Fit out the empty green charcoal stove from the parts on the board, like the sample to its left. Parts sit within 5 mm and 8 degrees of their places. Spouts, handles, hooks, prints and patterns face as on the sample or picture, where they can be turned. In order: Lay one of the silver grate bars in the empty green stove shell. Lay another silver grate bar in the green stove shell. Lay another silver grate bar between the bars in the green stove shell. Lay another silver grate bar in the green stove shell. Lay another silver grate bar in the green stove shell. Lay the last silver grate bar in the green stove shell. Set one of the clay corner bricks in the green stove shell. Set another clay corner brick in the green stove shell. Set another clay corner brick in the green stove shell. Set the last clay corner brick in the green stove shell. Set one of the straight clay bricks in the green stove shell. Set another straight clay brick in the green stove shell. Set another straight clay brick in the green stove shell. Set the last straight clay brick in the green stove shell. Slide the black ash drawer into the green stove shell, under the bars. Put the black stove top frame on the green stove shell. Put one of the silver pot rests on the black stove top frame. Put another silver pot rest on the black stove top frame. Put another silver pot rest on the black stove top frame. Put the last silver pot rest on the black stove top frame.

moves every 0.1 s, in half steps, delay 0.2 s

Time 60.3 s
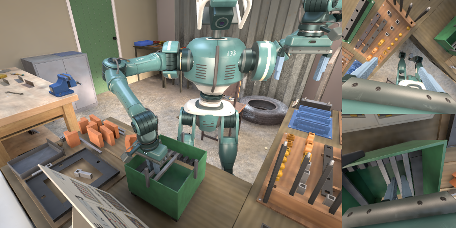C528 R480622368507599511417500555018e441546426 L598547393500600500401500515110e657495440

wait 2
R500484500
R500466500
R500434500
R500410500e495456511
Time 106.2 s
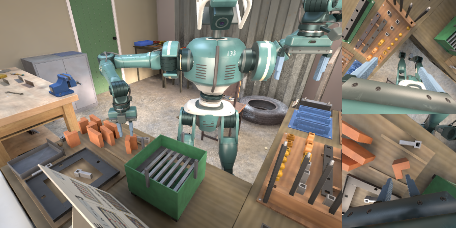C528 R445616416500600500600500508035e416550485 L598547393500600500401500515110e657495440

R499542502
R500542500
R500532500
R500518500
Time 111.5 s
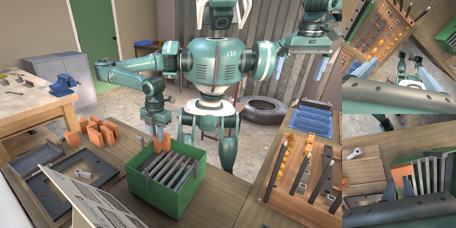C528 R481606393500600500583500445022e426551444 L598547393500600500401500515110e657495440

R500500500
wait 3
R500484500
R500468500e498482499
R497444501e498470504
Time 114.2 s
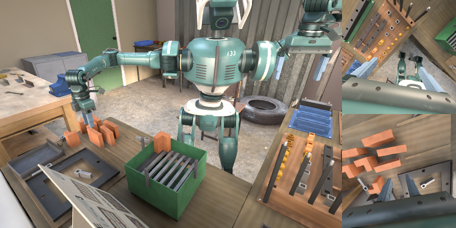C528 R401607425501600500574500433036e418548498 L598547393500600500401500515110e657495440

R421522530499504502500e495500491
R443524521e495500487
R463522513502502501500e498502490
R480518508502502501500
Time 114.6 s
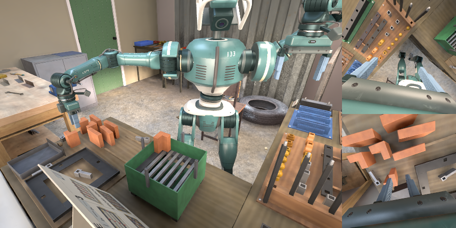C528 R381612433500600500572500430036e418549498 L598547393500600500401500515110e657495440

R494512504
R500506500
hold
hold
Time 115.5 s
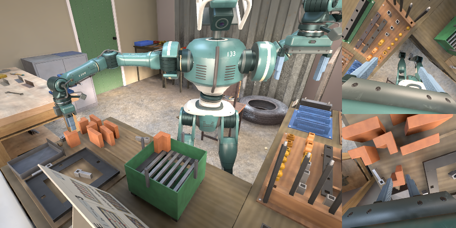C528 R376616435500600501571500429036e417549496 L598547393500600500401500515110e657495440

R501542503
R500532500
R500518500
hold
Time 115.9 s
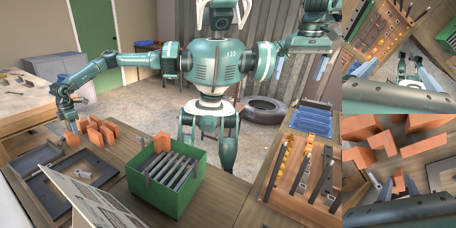C528 R377624435500600500571500430036e417550495 L598547393500600500401500515110e657495440

R500502500
R500500500500500500465
hold
hold
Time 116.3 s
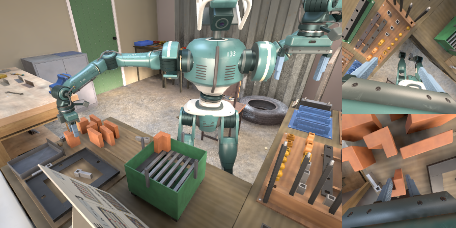C528 R377626435500600500571500430036e417550495 L598547393500600500401500515110e657495440

hold
hold
hold
R500484500
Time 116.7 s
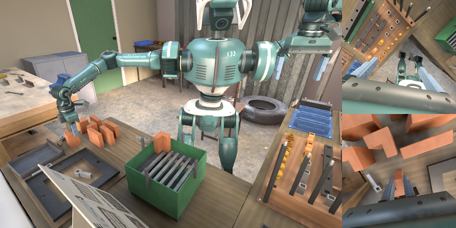C528 R377626435500600500571500430022e417550495 L598547393500600500401500515110e657495440

R500466500
R500434500
R501408498
R504394495499502502500
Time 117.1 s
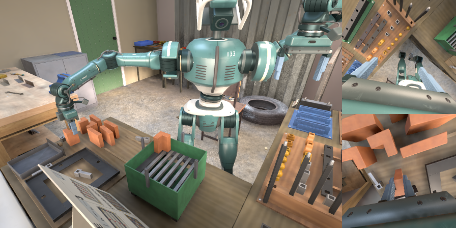C528 R377622435501600500571500430022e417550496 L598547393500600500401500515110e657495440

R512400488500506500500
R536422468500516500500
R561446448500526500500
R576462435500534500500
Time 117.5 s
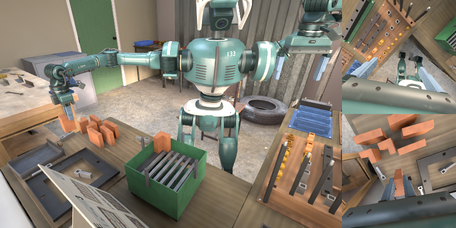C528 R379601433500600500569499427022e418548498 L598547393500600500401500515110e657495440

R583470431500536500500
R586472429500536500500
R586472429500536500500e495496446
R584472428500538500500e498490441 Le501496498
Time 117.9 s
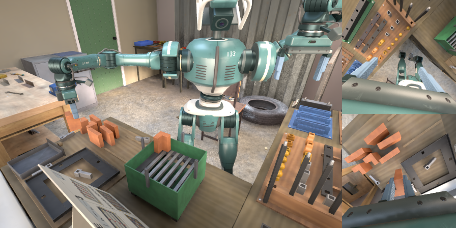C528 R395593420500600500550500413022e417549492 L598547393500600500401500515110e657495440

R584472428498538499500
R584472428498538499500
R585474430500538500500
R586472429500538500500
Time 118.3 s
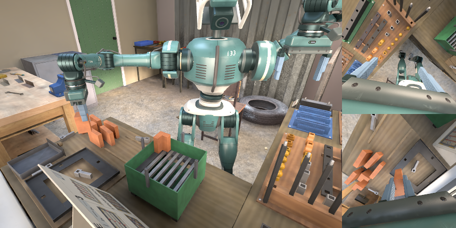C528 R413587404500600500525500403022e416547480 L598547393500600500401500515110e657495440

R585472430500538500500e517486419
R583472431500536500500e523482418
R584472430500536500500e528480420
R584476430500538500500
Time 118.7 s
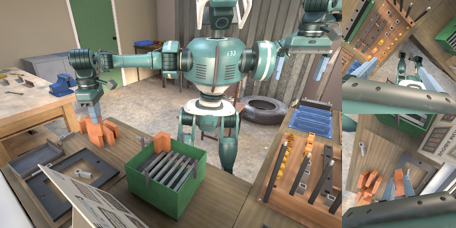C528 R431581389500600500497500400022e419545463 L598547393500600500401500515110e657495440

R586480429500538500500
R586486429500538500500
R586490429497538501500
R580496432497536501500
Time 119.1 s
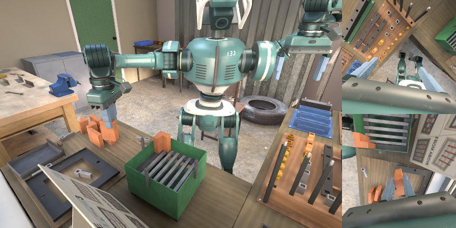C528 R449577374500600501471501404022e426542445 L598547393500600500401500515110e657495440

R574504440500532500500
R552528458500522500500
R530548475500514500500
R512554490
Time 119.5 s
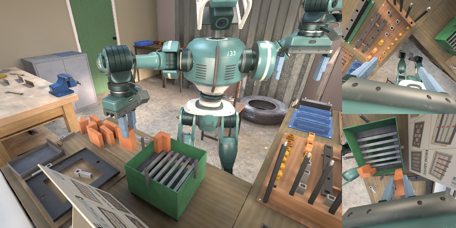C528 R464576362500600500450500414022e437540430 L598547393500600500401500515110e657495440

R504544497
R499530502
R499514502
R499504502
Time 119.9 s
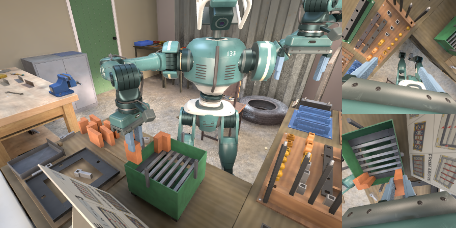C528 R468587358500600500444500417022e440544427 L598547393500600500401500515110e657495440

R500500500
hold
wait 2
R498508499
R496522500
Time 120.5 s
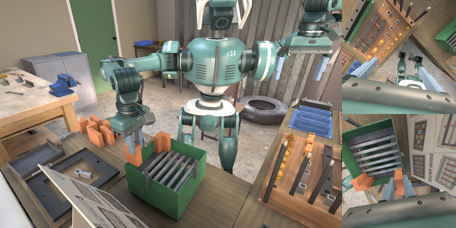C528 R468589358500600500445500417022e439545427 L598547393500600500401500515110e657495440

R497542501
R499556502
R499556502
R499546502
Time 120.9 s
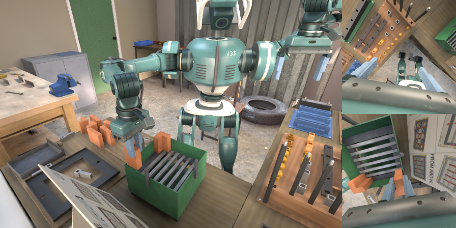C528 R467594358500600500445500417022e439547427 L598547393500600500401500515110e657495440

R498530499
R494520499
R494510499
R496508500499500502510
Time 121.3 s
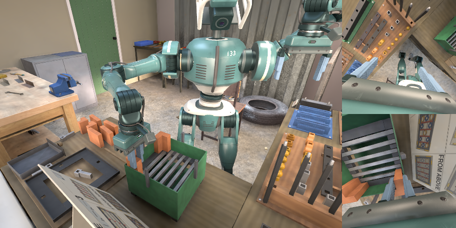C528 R467604358500600500445500417022e439552428 L598547393500600500401500515110e657495440

R498504499499500502507
R500502500500500500500
hold
hold
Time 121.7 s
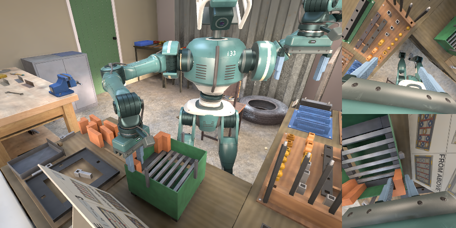C528 R466606358499600500445499417031e438552428 L598547393500600500401500515110e657495440

hold
R500486500
R500468500
R499444502
R495430506500498500500e496464505 Le500500500
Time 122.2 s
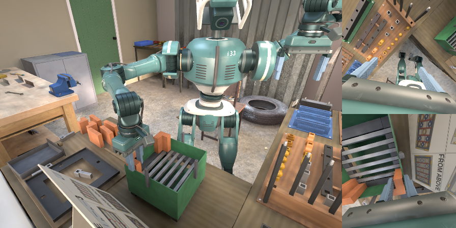C528 R466604358500600500445500417029e438552428 L598547393500600500401500515110e657495440

R478440523500490500500
R459462542500482500507
R441486565500474500500
R429498577500470500500
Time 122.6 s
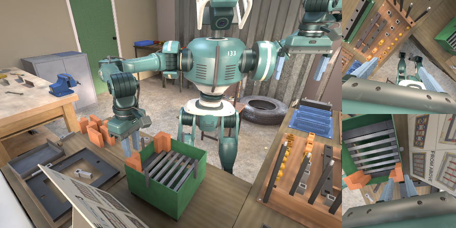C528 R463592361500600500449499414029e437546430 L598547393500600500401500515110e657495440

R425506581500468500500
R426510582503466499500
R427516580502468501500
R427520580502468501500
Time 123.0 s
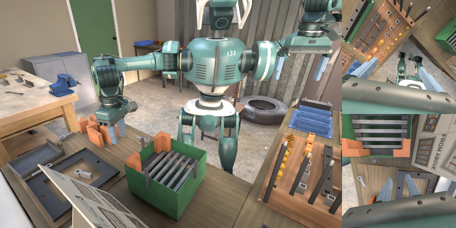C528 R448591377500600499469499405036e425547446 L598547393500600500401500515110e657495440

R427522580500468500500
R426522579500468500500
R425522581500468500500
R427520580502466501500
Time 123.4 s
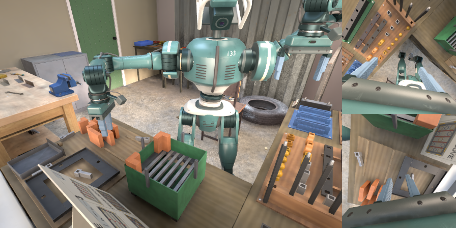C528 R433596394500600499492499400036e418549465 L598547393500600500401500515110e657495440

R427520580502466501500
R427520580500468500500
R425522581500468500500
R426522579502468501500
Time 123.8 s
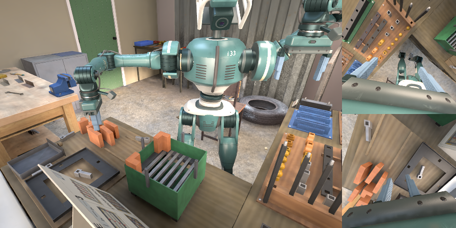C528 R417600412500600500516500401036e416549485 L598547393500600500401500515110e657495440

R426522579502468501500
R427520580500468500500e514500562
R426522582500466500500e514504558
R426522582500466500500
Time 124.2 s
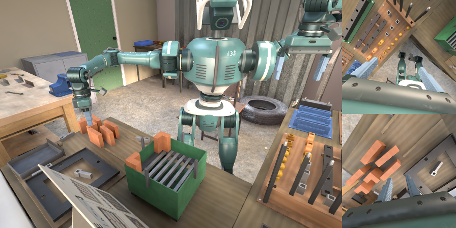C528 R402605429500600500538500408036e418548500 L598547393500600500401500515110e657495440

R426522579500466500500
R428522578502468501500
R434520572502470501500
R441518565500474500500
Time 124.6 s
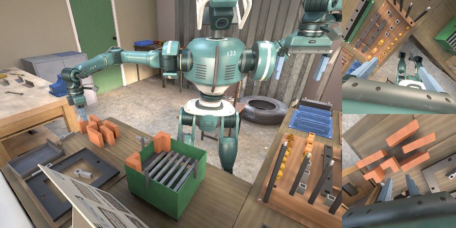C528 R386610446501600500559499420036e422548511 L598547393500600500401500515110e657495440

R457520546499480502500
R471520532501488503500
R486518515502494501500e498508499
R496512505
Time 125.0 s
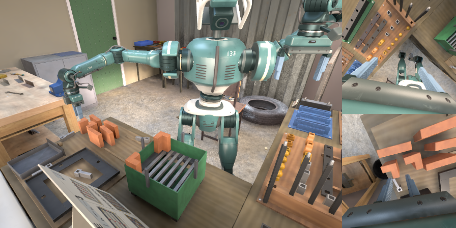C528 R375614458500600500572500431036e423547515 L598547393500600500401500515110e657495440

R500506500500498500500
hold
R500500500
hold
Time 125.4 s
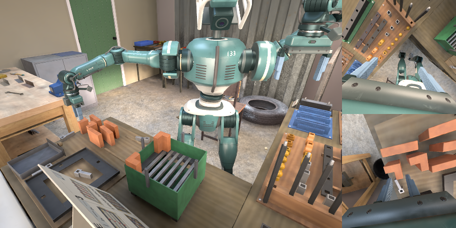C528 R374616459500600500574500432036e423548515 L598547393500600500401500515110e657495440

hold
R500514500
R500530500
R500542500
R500542500
R500530500
